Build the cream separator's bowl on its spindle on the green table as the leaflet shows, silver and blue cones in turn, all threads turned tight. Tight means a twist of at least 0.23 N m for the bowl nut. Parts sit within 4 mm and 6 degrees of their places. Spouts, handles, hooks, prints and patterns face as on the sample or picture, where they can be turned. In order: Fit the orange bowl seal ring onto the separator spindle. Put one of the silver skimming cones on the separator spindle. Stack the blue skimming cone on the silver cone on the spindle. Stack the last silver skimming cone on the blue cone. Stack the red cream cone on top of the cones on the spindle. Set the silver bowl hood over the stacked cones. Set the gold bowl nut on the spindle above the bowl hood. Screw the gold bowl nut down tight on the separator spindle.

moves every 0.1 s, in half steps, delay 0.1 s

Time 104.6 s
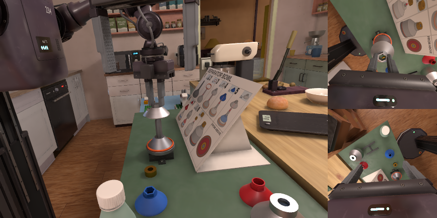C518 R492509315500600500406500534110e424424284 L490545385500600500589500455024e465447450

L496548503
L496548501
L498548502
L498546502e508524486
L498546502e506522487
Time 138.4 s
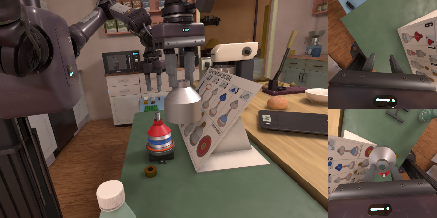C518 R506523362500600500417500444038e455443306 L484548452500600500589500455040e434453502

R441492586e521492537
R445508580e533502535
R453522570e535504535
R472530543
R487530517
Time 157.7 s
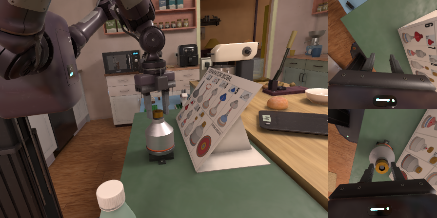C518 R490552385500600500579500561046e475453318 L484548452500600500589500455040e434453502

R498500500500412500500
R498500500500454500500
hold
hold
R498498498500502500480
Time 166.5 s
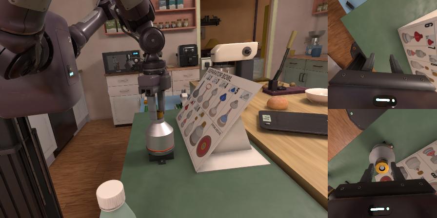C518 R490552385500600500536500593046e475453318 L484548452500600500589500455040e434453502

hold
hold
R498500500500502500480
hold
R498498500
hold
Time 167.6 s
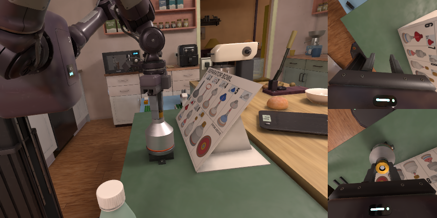C518 R490552385500600500533500594033e475452319 L484548452500600500589500455040e434453502

R498498500500600500500
R498498500500606500500e512518496
R498498500500588500500
R498498500500558500500
R498498500500540498500
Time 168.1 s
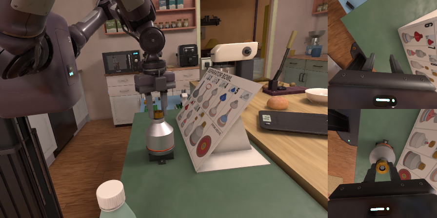C518 R490552385500600500592501538033e477456317 L484548452500600500589500455040e434453502

R498498500500536498500
R500498500500536500500
R500498500500536500500e506510500
R498498500500558498500
R498500500500586498500
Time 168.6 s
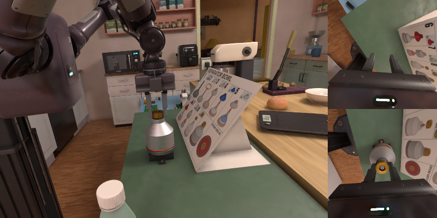C518 R490552385499600500600501502033e477458316 L484548452500600500590500455040e434453502

R500498500500602498500e500498504
R500498500500608498500
R500498500500610498500
R500498500500608498500
R500498500500608498500e500496506
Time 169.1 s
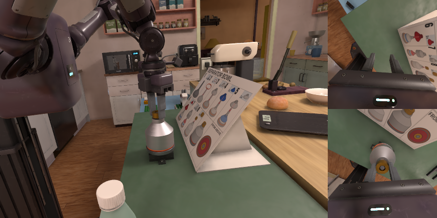C518 R490552385500600500557500418033e478458316 L484548453500600500590500455040e434453502

R500498500498608500500
R500498500498586500500
R500500498498558498500
R500500498500540498500
R500500498500536498500
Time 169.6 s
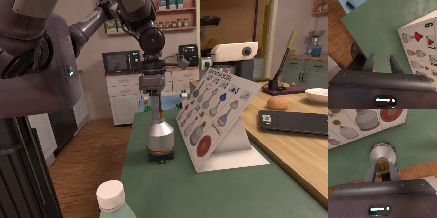C518 R490552385500600500483500401033e478459316 L484548453500600500590500455040e434453502

R500498498498536498500
R500498498498536500500
R500498498498536500500e498490508
R500500498498534498500
R498500498498534498500
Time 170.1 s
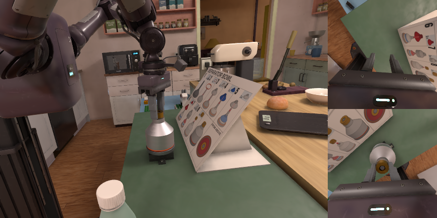C518 R490552385499600500451500413033e478458316 L484548453500600500590500455040e434453502

R500500498500536498500
R500498498500536500500
R500498498498536500500
R500498500498534500500
R498500500500534500500
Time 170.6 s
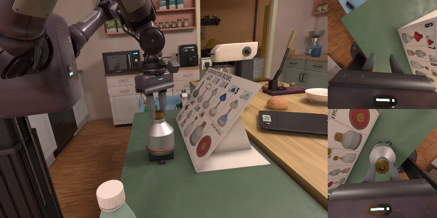C518 R490552385500600500424500435033e478458316 L484548453500600500590500455040e434453502

R498500500500536498500
R498500500500536500500
R500498500500536500500
R500498500500536500500
R498498500500556500500e498494506
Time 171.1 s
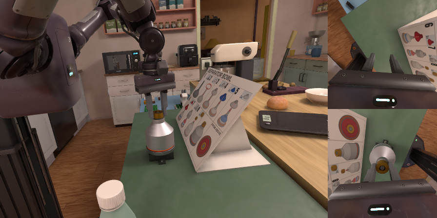C518 R490553385500600500407500464033e478459316 L484548452500600500589500455040e434453502

R498500500500586500500
R498500500500604500500
R498498500500606500500e502500504
R498498500500586500500e496492506
R498498500500558500500
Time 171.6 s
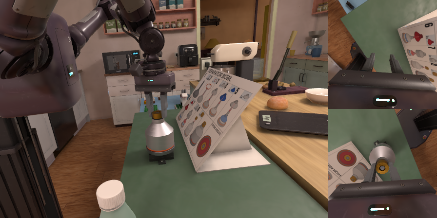C518 R490553385500600500411500545033e478458316 L484548452500600500589500455040e434453502

R498498500500542500500
R498498500500536500500
R498498500500534500500
R498498500500486500500
hold
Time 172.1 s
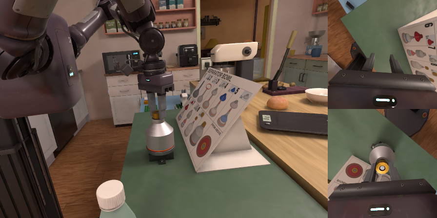C518 R490553385500600500431500573033e478458316 L484548452500600500590500455040e434453502

hold
hold
hold
R498498500500510500500
R498498500500520500500
R498498500500524500500
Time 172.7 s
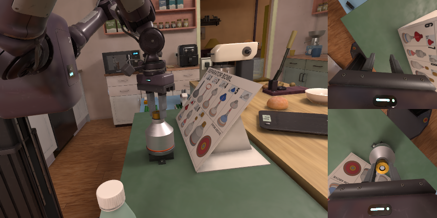C518 R490553385500600500427500568033e477457317 L484548452500600500590500455040e434453502

R498498500500522500500
R498498500500512500500
hold
hold
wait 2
R498498500500508500500
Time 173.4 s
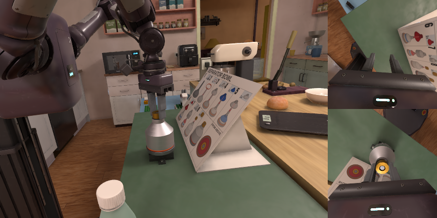C518 R490553385500600500436500577033e477458316 L484548452500600500589500455040e434453502

R498498500500514500500
R498498500500516500500e506510500
R498498500500514500500
R498498500500510500500
hold
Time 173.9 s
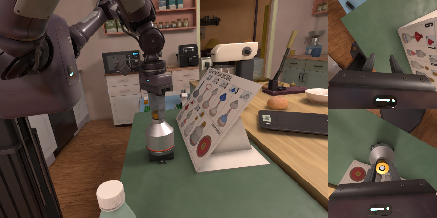C518 R490553385500600500445500584033e478459316 L484548452500600500589500455040e434453502

hold
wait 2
R498498500500506500500
R498498500500512500500
R498498500500516500500
R498498500500516500500
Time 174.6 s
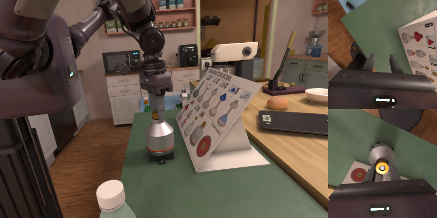C518 R490553385500600500450500586033e478459316 L484548452500600500590500455040e434453502

hold
hold
hold
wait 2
R498498500500508500500
R498498500500514500500
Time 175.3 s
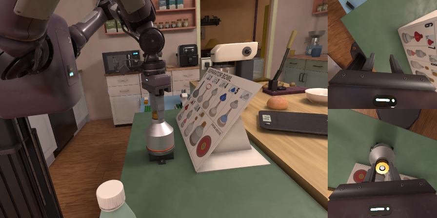C518 R490553385500600500456500590033e478459316 L484548452500600500590500455040e434453502

R498498500500516500500
R498498500500516500500
hold
hold
hold
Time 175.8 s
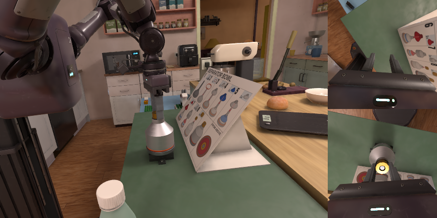C518 R490553385500600500467500595033e478459316 L484548452500600500589500455040e434453502

hold
hold
R498498500500500500513
hold
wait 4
R496500498500476500500
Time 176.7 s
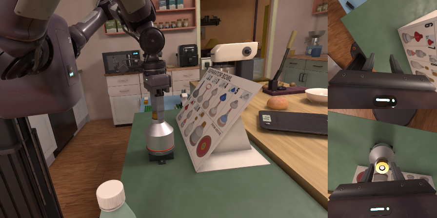C518 R490553385500600500467500595046e478459316 L484548453500600500590500455040e434453502

R496500498500432500500e498496504
R498498500500402500500
R498498500500392500500
R498498500500392500500e496488506
R498498500500392500500
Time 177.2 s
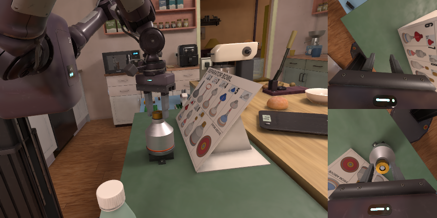C518 R490553385500600500412500547046e477457317 L484548452500600500589500455040e433453502

R498500500500392500500
R498500500500392500500e496488508
R498498498500392500500
R498498498500392498500e504506500
R498498500500392498500e506510500
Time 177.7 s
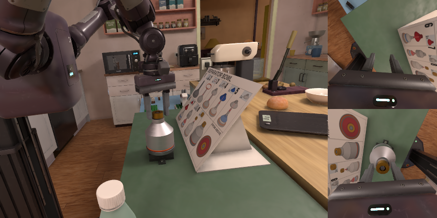C518 R490553385500600500414500449046e475453318 L484548453500600500590500455040e434453502

R498500500500392500500
R498498500500392500500e498496506
R498498500498392500500e508508500
R498500498500392500500
R498500500500392500500e498494504
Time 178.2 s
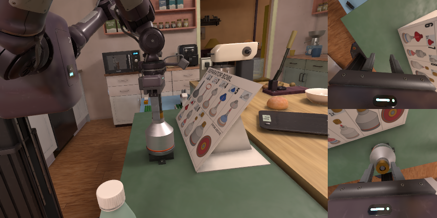C518 R490553385500600500499500400046e476454318 L484548453500600500590500455040e434453502

R498498500500392500500e506506502
R498498500500392500500e506506500
R498500500500392500500
R498500500500392500500e502504502
R498498498500392500500e506512498
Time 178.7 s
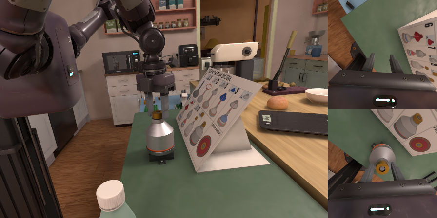C518 R490553385500600500585500448046e475453318 L484548452500600500590500455040e434453502

R498498498500392500500
R498498500500392500500e496490508
R496498500500392500500e506508502
R498498500500392500500e506508500
R498500498500392500500
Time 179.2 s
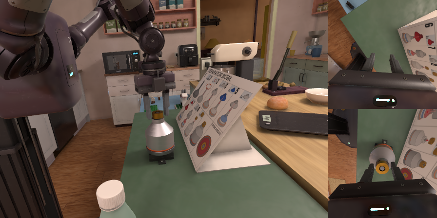C518 R490553385500600500589500546046e475454318 L484548453500600500590500455040e434453502

R498500500500390500500e494488510
R498498500500392500500
R498498500500418500500e502500504
R498498498500460500500
hold
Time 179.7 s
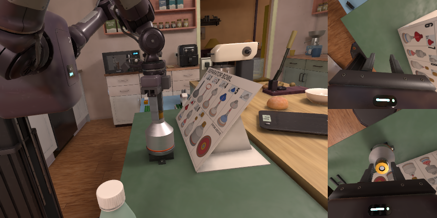C518 R490553385500600500521500598046e474452318 L484548453500600500589500455040e434453502

hold
hold
R496498500500500500480
hold
R498500500
hold
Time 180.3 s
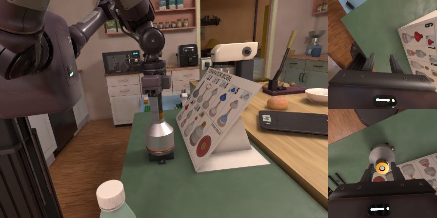C518 R490553385500600500519500598042e474452318 L484548453500600500589500455040e434453502

hold
hold
R498498500500524498500
R498498500500566498500e508512500
R498498500500592500490
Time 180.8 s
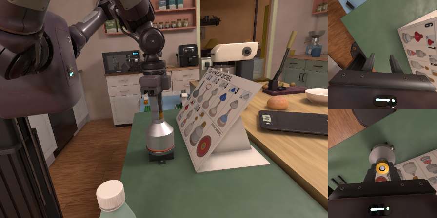C518 R490553385500600500533500594033e475452318 L484548452500600500590500455040e434453502

R498498500500600500500e510516498
R498500500500604500500
R498498500500604500500e510516498
R500498500500602500500
R500498500500602500500
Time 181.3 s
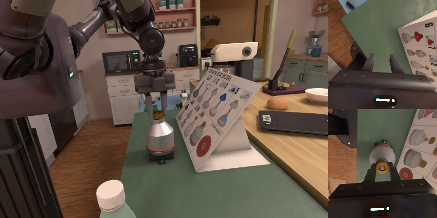C518 R490553385500600500596500527033e477457317 L484548452500600500589500455040e433453502

R498500500500602498500e510516498
R498500500500604498500
R500500500500602498500e500494504
R500500500500602498500
R500500500500604498500
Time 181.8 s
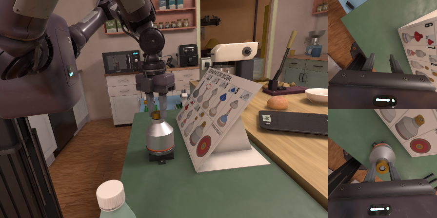C518 R490553385500600500576500436033e478459316 L484548452500600500589500455040e434453502

R500498500500604498500
R500498500500602498500e500496504
R500498500500602498500
R500498500500588498500
R500498498500560498500
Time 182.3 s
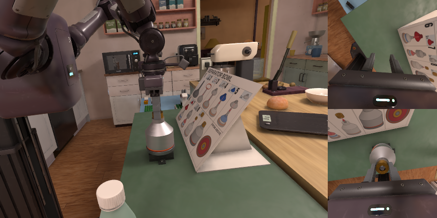C518 R490553385500600500491500400033e478459316 L484548452500600500590500455040e434453502

R500498498500540498500
R500498500500534498500
R500498500500534498500
R500498500500534498500
R500498500500534498500e496492506
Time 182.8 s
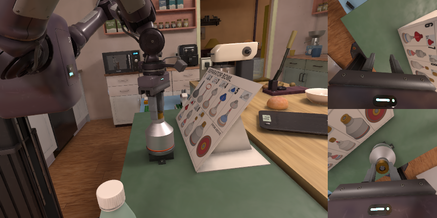C518 R490553385500600500453500412033e478459316 L484548452500600500589500455040e434453502

R500498500500534498500
R500498500500534498500
R500498500500532498500
R500498500500532498500
R500498500500534498500
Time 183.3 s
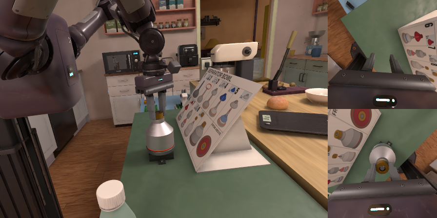C518 R490553385500600500428500431033e478459316 L484548452500600500590500455040e434453502

R500498500500550498500
R500498500500576498500
R500498500500596498500e500494506
R500498498500602498500
R500498498498602498500
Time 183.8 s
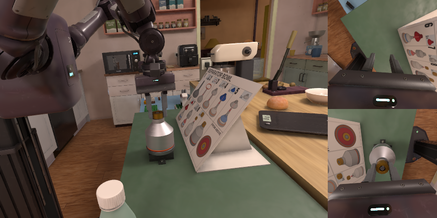C518 R490553385500600500400500491033e478459316 L484548452500600500590500455040e434453502

R500498500498602500500
R500498500500604500500e498494506
R498500498500604498500
R498500500500584498500
R498498500500552500500
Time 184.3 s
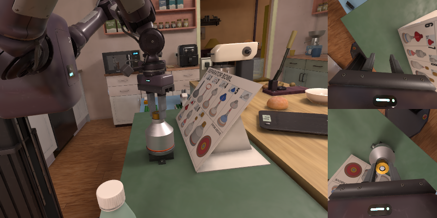C518 R490553385500600500435500576033e478458316 L484548452500600500589500455040e434453502

R498498500500530500500
R498498500500524500500
R498498500500524500500
R498498500500522500500
R498498500500522500500e506510500
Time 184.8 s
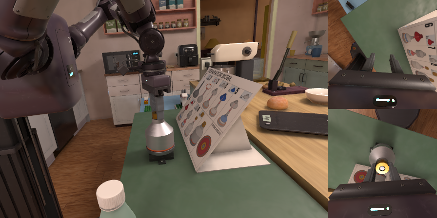C518 R490553385500600500460500592033e478459316 L484548452500600500590500455040e434453502

R498500502500522500500e516530497
R498500502500522500500e536580491
R500498500500516500500e534584489
R500498498500508500500
hold
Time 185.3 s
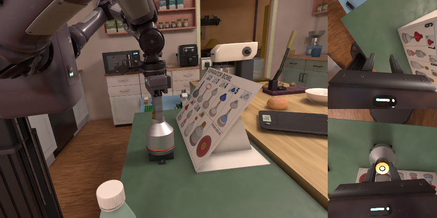C518 R490553385500600500477500597033e483472314 L484548452500600500590500455040e434453502

hold
R498498500500500498513
hold
hold
hold
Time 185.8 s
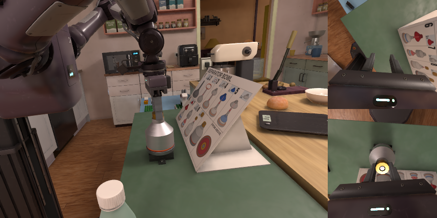C518 R490553385501600500478500598037e483472313 L484548452500600500590500455040e434453502

hold
R496500500500470500500e496484506
R496500500500424500500e480444511
R498498500500398500500e469420519
R498498498498392500500
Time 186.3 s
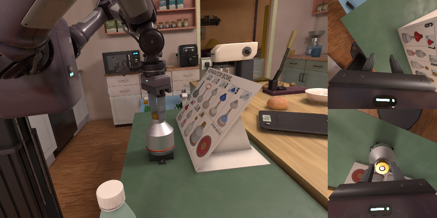C518 R490553385501600500444500583046e481467314 L484548452500600500590500455040e434453502

R498498498498390500500
R498500498500390500500
R498500500500390500500
R498498500500390500500e500496504
R498498500500390500500
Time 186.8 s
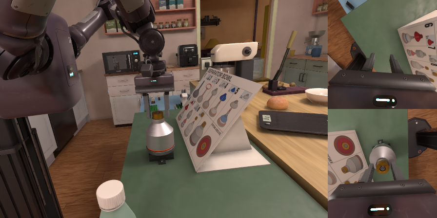C518 R490553385501600500400501494046e477456317 L484548452500600500590500455040e434453502

R498500500500390500500e498494506
R498498500500390500500
R498498498500390500500
R498498498500390500500e496492508
R496498500498390500500e508510502
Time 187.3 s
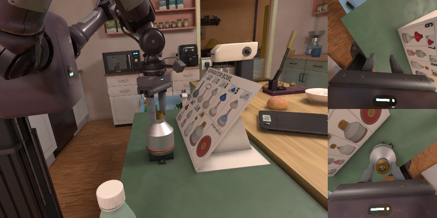C518 R490553385500600500455500410046e475454318 L484548452500600500589500455040e434453502

R498498500500390500500
R500500500500390500500e498494504
R498500500500390500500e506506502
R496498500500390500500e506508500
R498498498500390500500
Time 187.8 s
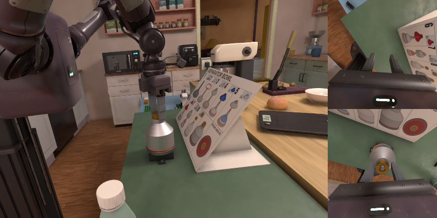C518 R490553385500600500555500417046e476454318 L484548453500600500590500455040e434453502

R498498500500390500500e502500502
R498500500500418500500e510514498
R498500498500464500500
hold
R498498500
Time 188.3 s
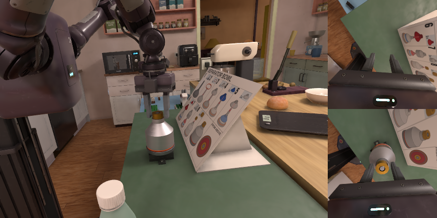C518 R490553385500600500596500471046e476455317 L484548452500600500590500455040e434453502

R498498500500500500480
hold
hold
hold
hold
hold
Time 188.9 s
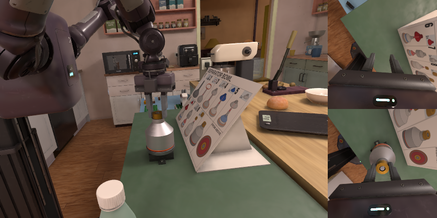C518 R490553385500600500596500471033e476455318 L484548453500600500590500455040e434453502

hold
R498500500500526500500
R498500500500564500490e508512498
R498500500500588500500
R498500500500596498500
R498500500500596498500e510516498
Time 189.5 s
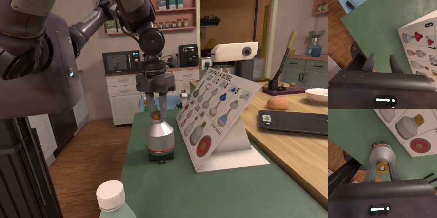C518 R490553385500600500576500435033e477457317 L484548452500600500589500455040e434453502

R498500500500596498500
R498500500500576498500
R498500500500542498500
R498500500500522498500
R498500500500518498500
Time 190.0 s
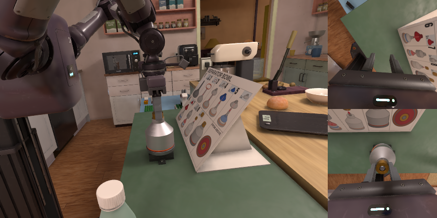C518 R490553385500600500514500401033e478459316 L484548452500600500589500455040e434453502

R498500500500518498500
R498500500500518498500
R498500500500528498500e498490506
R498500500500542498500
R498500500500550498500
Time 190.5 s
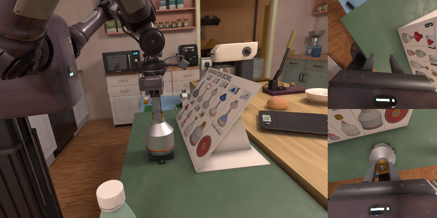C518 R490553385500600500493500400033e478458316 L484548452500600500589500455040e434453502

R498500500500554498500
R498500500500554498500
R498500500500554498500
R498500500500554498500
R498500500500554498500
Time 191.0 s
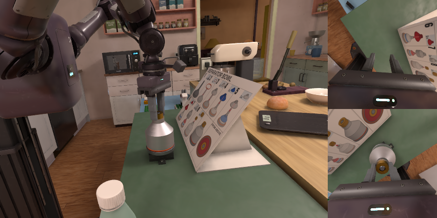C518 R490553385500600500446500416033e478459316 L484548452500600500590500455040e434453502

R500500500500554500500e498496506
R500500500500554500500
R500500500500544498500
R500500500500530498500
R500500500500522500500
